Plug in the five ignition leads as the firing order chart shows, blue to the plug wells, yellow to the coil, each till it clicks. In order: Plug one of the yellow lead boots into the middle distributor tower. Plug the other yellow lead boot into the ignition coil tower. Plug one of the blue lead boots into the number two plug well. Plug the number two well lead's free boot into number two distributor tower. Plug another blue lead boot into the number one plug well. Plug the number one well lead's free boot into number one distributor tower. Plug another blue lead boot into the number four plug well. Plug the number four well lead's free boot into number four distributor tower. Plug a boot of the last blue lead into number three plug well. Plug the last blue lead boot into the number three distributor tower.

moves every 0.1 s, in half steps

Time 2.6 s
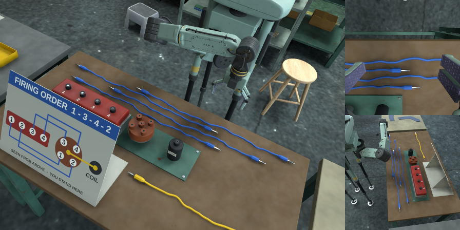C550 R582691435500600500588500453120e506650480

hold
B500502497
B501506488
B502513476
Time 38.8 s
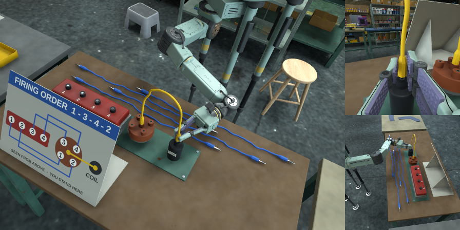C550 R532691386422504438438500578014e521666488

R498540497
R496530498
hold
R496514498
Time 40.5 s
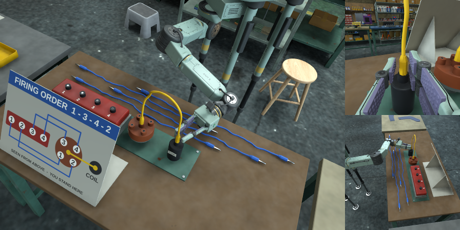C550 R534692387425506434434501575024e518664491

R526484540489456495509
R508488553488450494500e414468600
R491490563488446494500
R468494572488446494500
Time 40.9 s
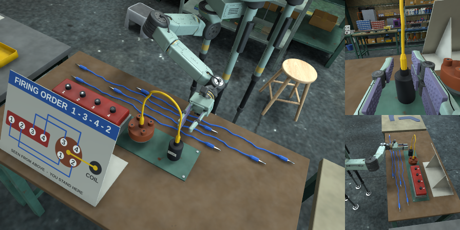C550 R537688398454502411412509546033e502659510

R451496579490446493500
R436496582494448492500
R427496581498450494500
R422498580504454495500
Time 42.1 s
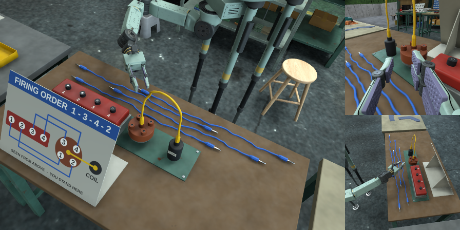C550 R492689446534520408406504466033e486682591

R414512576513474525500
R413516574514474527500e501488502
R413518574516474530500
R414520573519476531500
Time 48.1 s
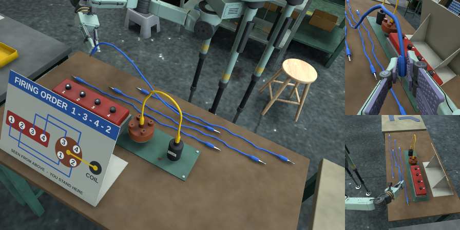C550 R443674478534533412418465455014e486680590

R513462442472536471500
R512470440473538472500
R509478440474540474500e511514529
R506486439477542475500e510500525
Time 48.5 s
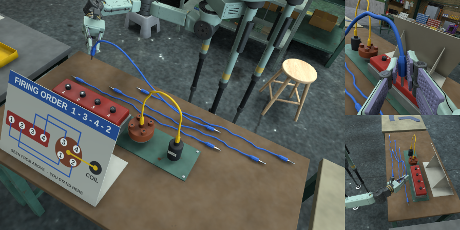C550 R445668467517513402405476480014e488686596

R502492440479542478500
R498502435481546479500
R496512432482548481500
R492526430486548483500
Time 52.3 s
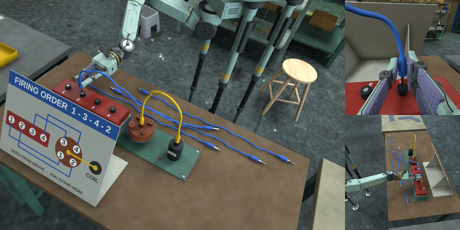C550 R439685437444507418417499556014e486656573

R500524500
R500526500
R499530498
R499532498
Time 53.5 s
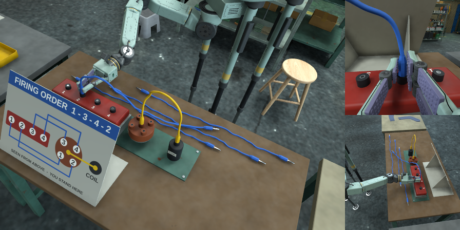C550 R439693437444507418418499557014e484664573

hold
hold
hold
R499500498500500500510
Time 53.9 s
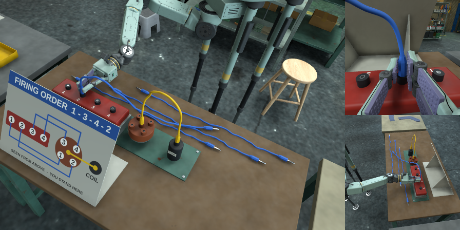C550 R439693437444507418418499557014e484663573

R499500498500500500508
hold
R500500500
R502498503
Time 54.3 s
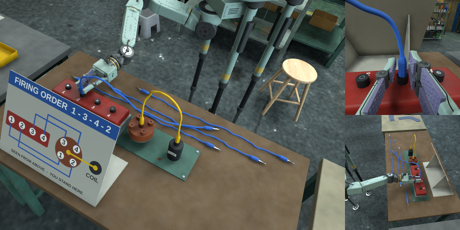C550 R439692437444507418418499557023e484663573

R511492519497504500500
R524486537495508496509
R551480552488514486500
R576482552482518478500
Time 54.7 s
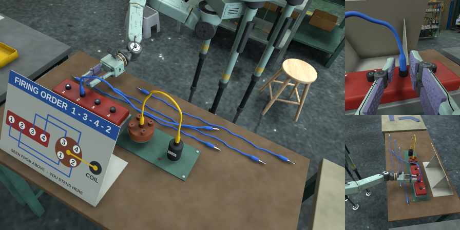C550 R446689445438506422422508562030e486661579

R596492535483520473500
R606504515485518469500e499490481
R614512498489514466500e494492460
R612514492492512464500
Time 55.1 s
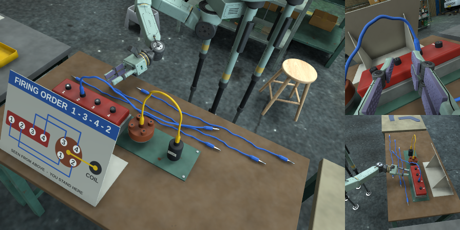C550 R465689448432512428432528568032e486659577

R613514486496510463500
R613514483499508461500
R614514481506506459500
R613512479507504458500e501488426
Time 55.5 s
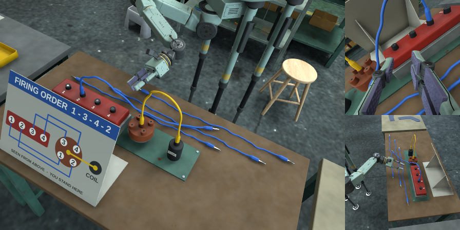C550 R488692445433530432447545572032e485658565

R613510476510502459500e507488419
R612512475516502460500e507490417
R614512471519502457500e513494408
R611510466520502459500
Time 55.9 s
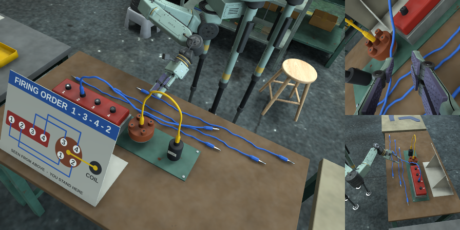C550 R514695440446558438464551578032e487656547

R610512461524502461500
R608514458527504462500
R605516458528504463500
R605516455529506462500
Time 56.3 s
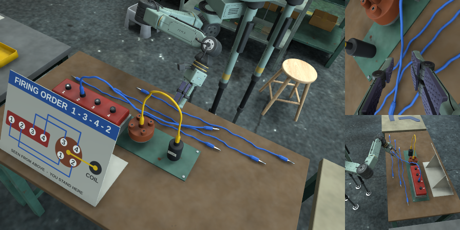C550 R537698431464581453480542588032e493657525

R601518453531508461500e552512397
R599520452531510461500e558514402
R590522458532510462500
R582522464534510461500
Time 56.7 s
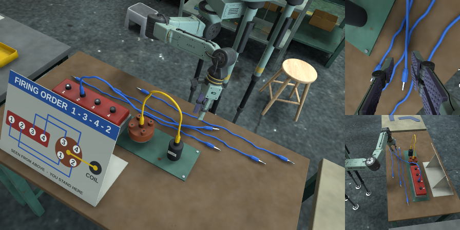C550 R557702422486596477496523597032e505660504

R561522472532512465500
R544520479530512469500
R525516487523508477500
R514512495516506484500
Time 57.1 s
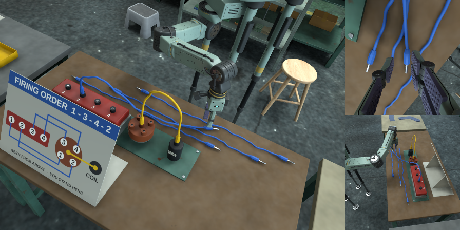C550 R565705418503600496506504600032e514667493

R506506498506504491500
R502502499502502496500
hold
hold
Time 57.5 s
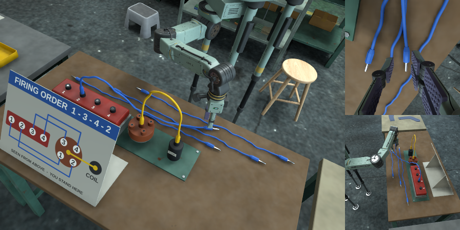C550 R566706418508600499507500600032e515669492

R499510506498500501495
R501520512
R502526513501502502500e490504507
R504526512
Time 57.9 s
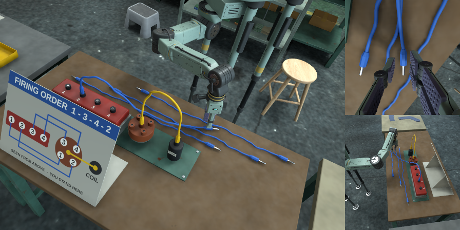C550 R566709420507600499508500600027e513670493

R502530506
R500536503
R500534500
R500526500
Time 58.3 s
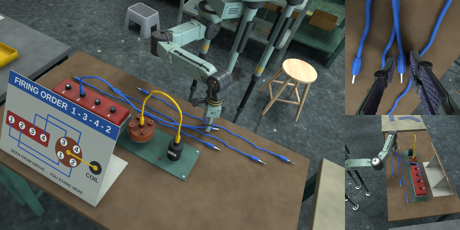C550 R566717421507600499508500600027e512673494

R500516500
R500508500
R500508500
R500508500498500501474
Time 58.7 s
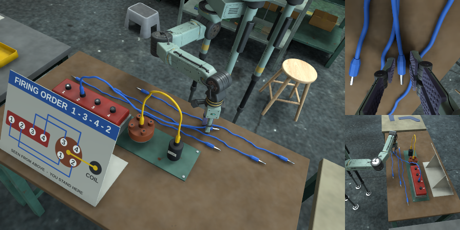C550 R566718421507600499508500600026e511674494

hold
R499508498
hold
hold
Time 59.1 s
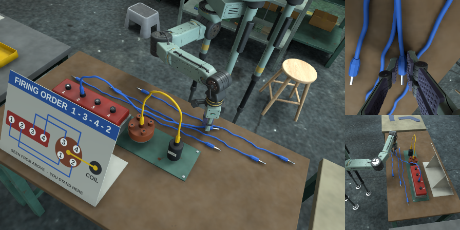C550 R566718421507600499508500600015e511674494

hold
hold
hold
hold
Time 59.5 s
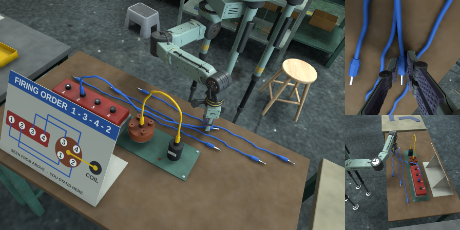C550 R566718421507600499508500600015e511674494

hold
R499486498495494503500
R496464498492484506500
R487444499486470512500e496460512
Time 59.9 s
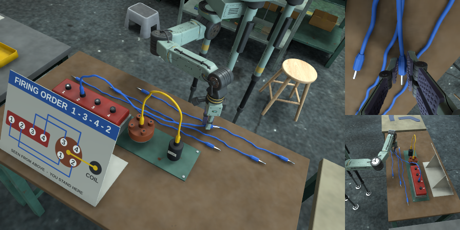C550 R566713421504600496500504600015e511673494

R476436500480462517500e487454524
R461442501478460521500
R450452499476460522500
R445458495475460523500
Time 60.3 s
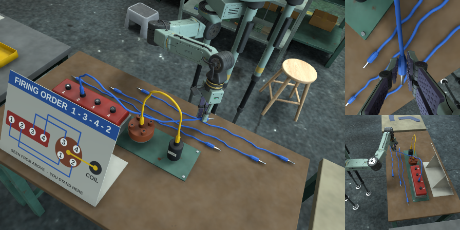C550 R557702420493597479470519593015e507665500

R444458493471462525500
R443460492471468528500e463478555
R442464487468472530500
R441466483467474533500
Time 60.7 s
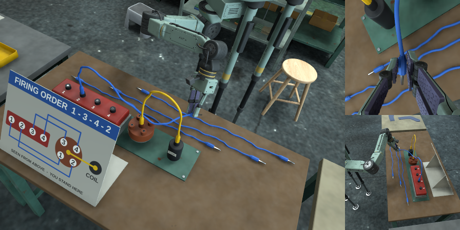C550 R545694418482588455444529578015e500661511

R442466480465478534500
R442466477465484537500
R444468473465490537500
R448468471466498539500
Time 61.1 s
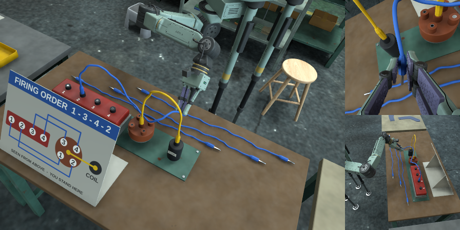C550 R534687413468567433429529564015e495660520

R448468468467504540500e500478514
R447468464470514541500
R447470459472520540500e518496470
R448476458478528538500e523518447
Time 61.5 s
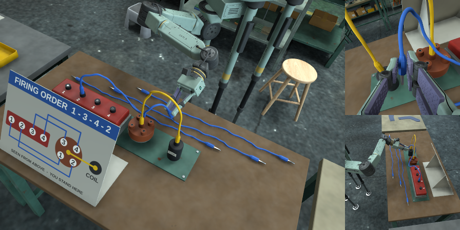C550 R524681406448543426427523565015e496656519

R446484458482534537500
R443492462489538537500
R441498466495538538500
R444506473503536535500
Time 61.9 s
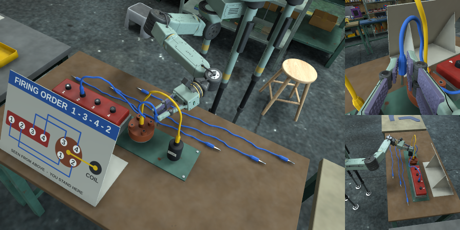C550 R511679397420517442443509581015e505658506

R448510478505532531500
R461510486505526524500
R471510491504518517500
R485506496504510509500
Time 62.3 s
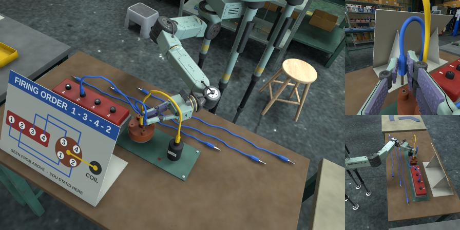C550 R504680394411506456455499590015e512660497

hold
hold
hold
R498512504499500496500
R497524507500500493500
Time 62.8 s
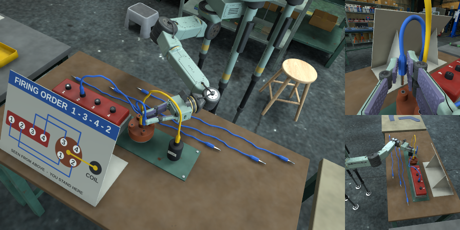C550 R503681394410505457457498590015e512661497

R497526507
R500520503
R500520500
R500524500
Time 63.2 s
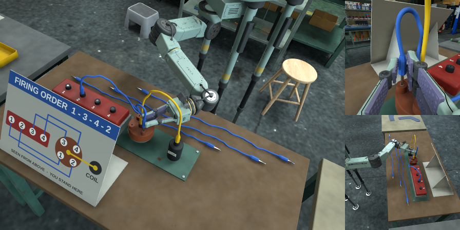C550 R503686395410507457456499590015e511663497

R498528501
R498528501e502506496
R497534500
R497534500
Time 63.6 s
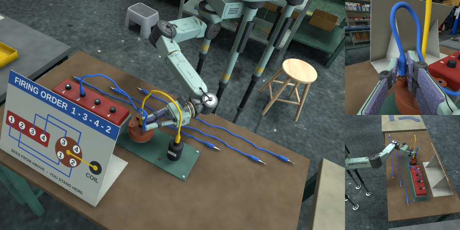C550 R503690395410506457456499590015e512664496

R497538500
R497536500
R497528500
hold
